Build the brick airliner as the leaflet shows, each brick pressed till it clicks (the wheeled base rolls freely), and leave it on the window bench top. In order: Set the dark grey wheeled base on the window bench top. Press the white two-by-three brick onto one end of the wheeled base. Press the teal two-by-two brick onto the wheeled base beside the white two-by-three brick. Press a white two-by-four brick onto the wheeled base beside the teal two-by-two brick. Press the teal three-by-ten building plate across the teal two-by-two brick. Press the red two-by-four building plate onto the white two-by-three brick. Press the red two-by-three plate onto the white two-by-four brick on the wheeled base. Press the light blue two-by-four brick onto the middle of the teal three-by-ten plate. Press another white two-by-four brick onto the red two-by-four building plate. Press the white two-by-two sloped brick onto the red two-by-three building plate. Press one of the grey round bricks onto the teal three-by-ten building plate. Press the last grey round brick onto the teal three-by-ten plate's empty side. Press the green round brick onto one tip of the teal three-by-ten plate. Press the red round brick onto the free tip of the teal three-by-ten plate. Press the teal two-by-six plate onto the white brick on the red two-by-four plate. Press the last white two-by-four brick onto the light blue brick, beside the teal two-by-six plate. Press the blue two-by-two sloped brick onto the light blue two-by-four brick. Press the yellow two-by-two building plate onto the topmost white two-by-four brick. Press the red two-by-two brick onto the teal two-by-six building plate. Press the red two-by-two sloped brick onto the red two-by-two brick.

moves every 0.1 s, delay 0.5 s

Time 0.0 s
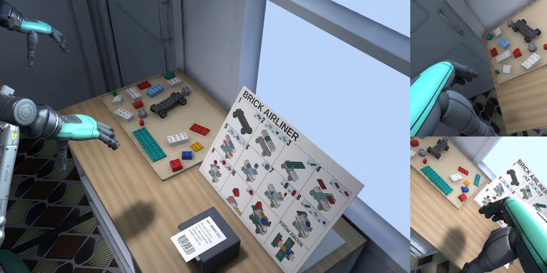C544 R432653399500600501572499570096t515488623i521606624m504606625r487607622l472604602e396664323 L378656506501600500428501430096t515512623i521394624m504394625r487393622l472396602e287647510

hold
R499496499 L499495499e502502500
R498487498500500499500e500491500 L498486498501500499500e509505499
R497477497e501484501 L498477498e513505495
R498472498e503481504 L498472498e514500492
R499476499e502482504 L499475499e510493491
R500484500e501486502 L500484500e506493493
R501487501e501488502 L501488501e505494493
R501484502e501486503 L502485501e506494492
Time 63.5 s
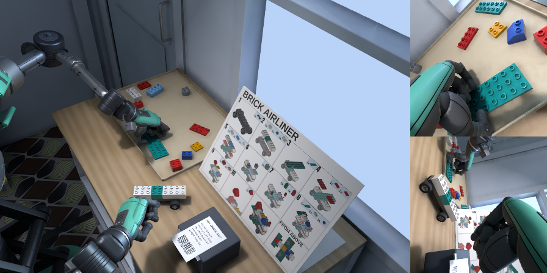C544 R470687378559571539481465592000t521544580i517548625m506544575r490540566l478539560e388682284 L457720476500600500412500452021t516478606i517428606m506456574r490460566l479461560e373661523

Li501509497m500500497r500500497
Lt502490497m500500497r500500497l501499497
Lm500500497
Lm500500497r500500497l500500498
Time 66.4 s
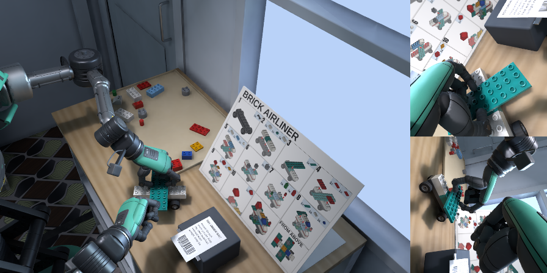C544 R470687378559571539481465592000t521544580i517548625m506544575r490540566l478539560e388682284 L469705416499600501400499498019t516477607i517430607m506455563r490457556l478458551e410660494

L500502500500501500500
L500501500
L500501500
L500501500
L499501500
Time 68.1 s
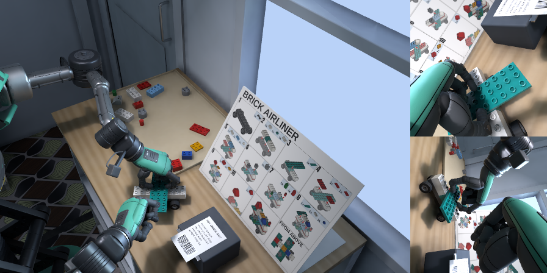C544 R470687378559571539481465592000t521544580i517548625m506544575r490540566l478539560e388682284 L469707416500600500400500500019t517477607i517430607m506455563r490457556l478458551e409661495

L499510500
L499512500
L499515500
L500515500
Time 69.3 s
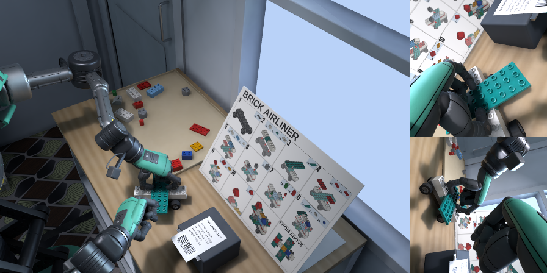C544 R470687378559571539481465592000t521544580i517548625m506544575r490540566l478539560e388682284 L469708416501600499400501500020t516477605i517428605m506455563r490457556l478458551e409663495

hold
hold
hold
hold
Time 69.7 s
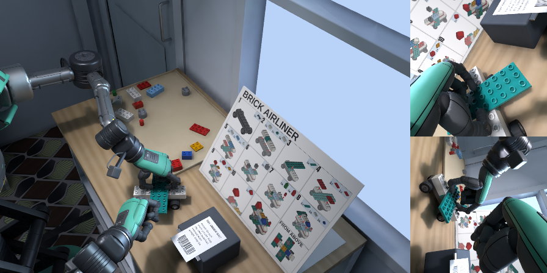C544 R470687378559571539481465592000t521544580i517548625m506544575r490540566l478539560e388682284 L469708416500600500400500500020t516477606i517429607m506455563r490457556l478458551e409662495

L500500500t501492498i501507498
L500499500t500497499i500503499
Lt500501500i500499500
L501497501
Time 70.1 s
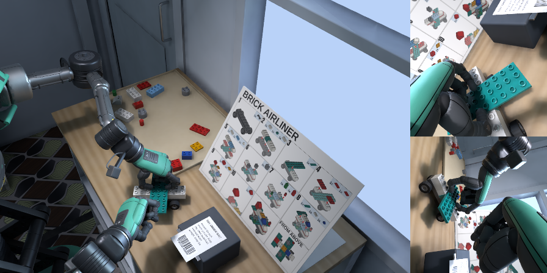C544 R470687378559571539481465592000t521544580i517548625m506544575r490540566l478539560e388682284 L469708416500600500400500500020t516477606i517429607m506455563r490457556l478458551e409662495

L502489504500498500500t500502500i500498500
L503483512500495500500
L508486528500489500500m500501503r500501502l500501501e493491511
L513494544500483500500t500501500m500500506r501503503l501503503e489493515
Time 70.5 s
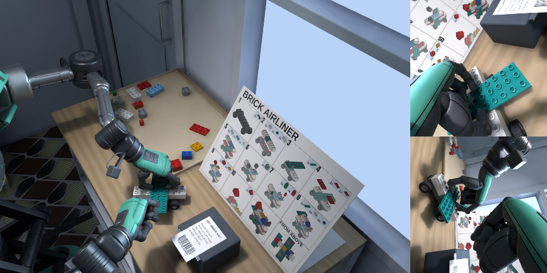C544 R470687378559571539481465592000t521544580i517548625m506544575r490540566l478539560e388682284 L469708416500600500400500500020t516477606i517429607m506455563r490457556l478458551e409662495

L517499555500479500500i500499501m500500506r500502506l500501504e486497518
L518500560500477500500m500500506r500501504l501502504e486499517
L518500561501476500500m500501505r500500503l501501506e487499515
L518500561501476500500m500501504r500500502l501501504e489498512
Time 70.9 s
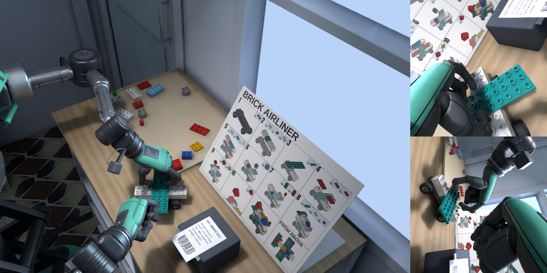C544 R470687378559571539481465592000t521544580i517548625m506544575r490540566l478539560e388682284 L470703419500600500400500495022t516479606i517428607m506455563r490457556l478458551e408660497

L518500561500476500500m500500503r500500502l500500503e491499509
L518500561500477500500r500500502e493499507
L518502561501477500500m500500501r500500502l500500501e496499504
L518506559501477500500r500500502
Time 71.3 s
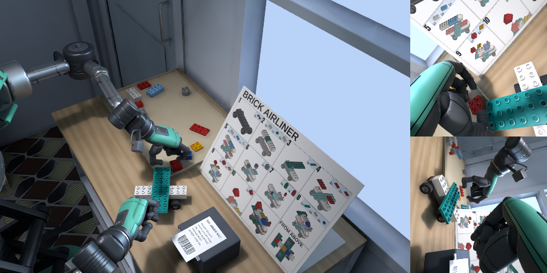C544 R470687378559571539481465592000t521544580i517548625m506544575r490540566l478539560e388682284 L477702442500600499406500465023t516480606i517427608m506456570r490460561l478460555e402659504

L517510554501479500500r500500502
L514515546501482500500
L509519531501487499500
L505519516500493499500
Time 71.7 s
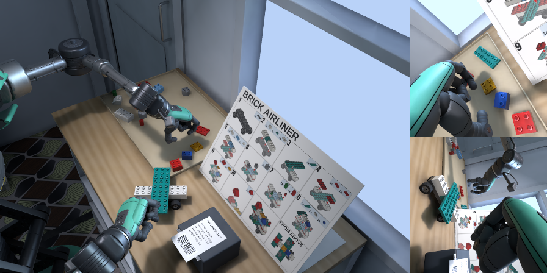C544 R470687378559571539481465592000t521544580i517548625m506544575r490540566l478539560e388682284 L484703468500600499424499436023t516480606i517427608m506456574r490460564l478461559e398658507

L502513506
hold
hold
hold
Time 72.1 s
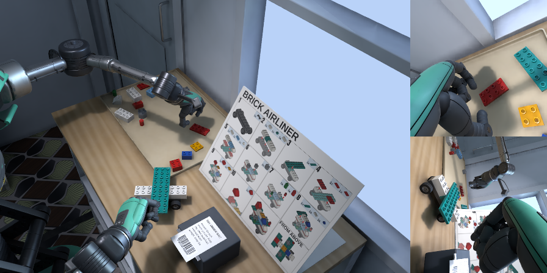C544 R470687378559571539481465592000t521544580i517548625m506544575r490540566l478539560e388682284 L491708490500600499445499416023t516480606i517427608m506457574r490460566l478461559e399661506

hold
L500504500t500497500i500503500
L500508500t501495500i500505500
L500510499501499500500i500505500
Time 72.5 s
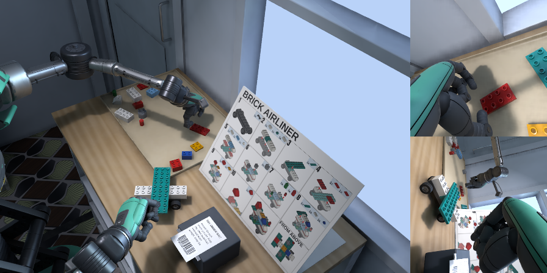C544 R470687378559571539481465592000t521544580i517548625m506544575r490540566l478539560e388682284 L492712493500600499448499414023t516480606i517427608m506457574r490460566l478461559e399662506

L500509499i501505500
L499509499t500498500
L499509499i500503500e501500499
L500509500t500498500
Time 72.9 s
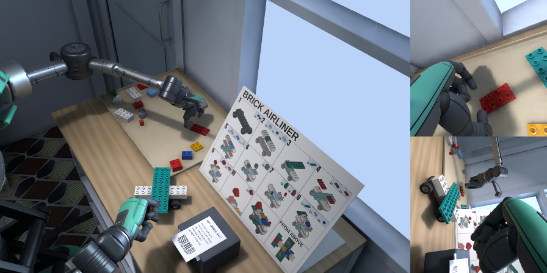C544 R470687378559571539481465592000t521544580i517548625m506544575r490540566l478539560e388682284 L492714492500600499448500414020t517478606i517429608m506457574r490460566l478461559e399663506

L500508500t500501500
L500506499t500497499i501504499m500500499r500500499l501500499
Lt500500499i500501500m500499500r500500501l501500500
L500502499500500501500t500497499i500503499m500500499r500500499l500500499
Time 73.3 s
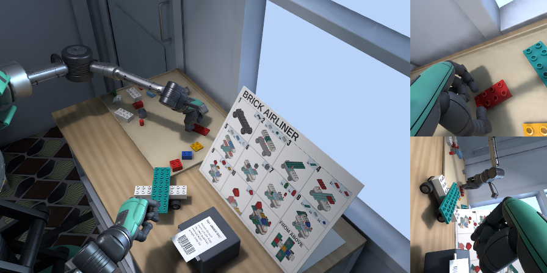C544 R470687378559571539481465592000t521544580i517548625m506544575r490540566l478539560e388682284 L491718492500600500449500414014t517474606i518434608m506457574r490460566l478461559e400664505

Lt501495499i501504499m500500497r500500497l500500498
Lt500499501i499498502m500500501r500500501l500500501
Lt500501501i499498502r500500501l500500501
Lt500498499i500502500m500500501l500500501
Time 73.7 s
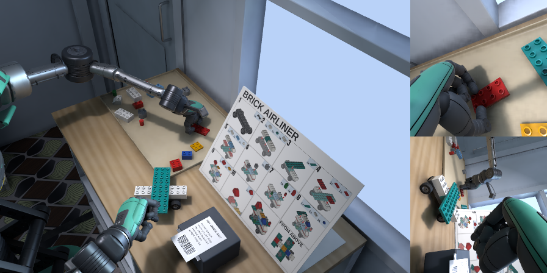C544 R470687378559571539481465592000t521544580i517548625m506544575r490540566l478539560e388682284 L492720492501600500449501414010t517472606i518437607m506457574r490460565l479461559e400664505

L499502500t501494498i501506498m500500497r500500497l501500498
Lt501492497i501508497
Lm500500497l501499497
Lt501491496i501509497m500500497r500500497l501500497
Lm500500497
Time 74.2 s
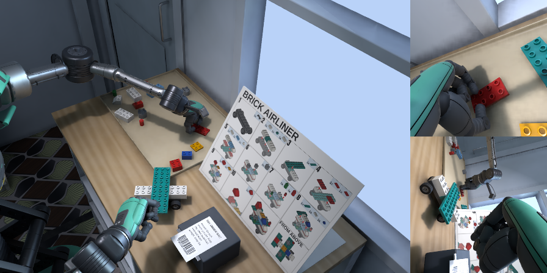C544 R470687378559571539481465592000t521544580i517548625m506544575r490540566l478539560e388682284 L492720492500600500449500414009t517471606i518436607m506456574r490460566l479461559e400664505

Lm500500497r500500497l500500498
Lm500500497r500500497l500500498
hold
Lm500500497r500499498l500499498
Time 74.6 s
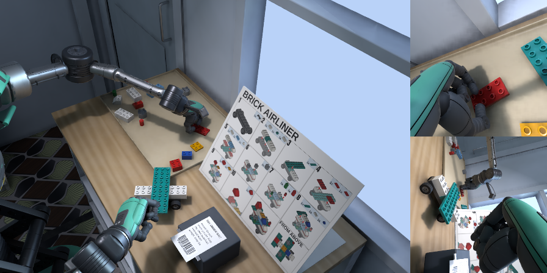C544 R470687378559571539481465592000t521544580i517548625m506544575r490540566l478539560e388682284 L492720492500600500449500414008t517470606i518437607m506456570r490460562l479461556e400664505

L500502500
L500500500
L500490499500501500500m500499498r499499499l500499499
L499478497500503500500t501493497i501507497
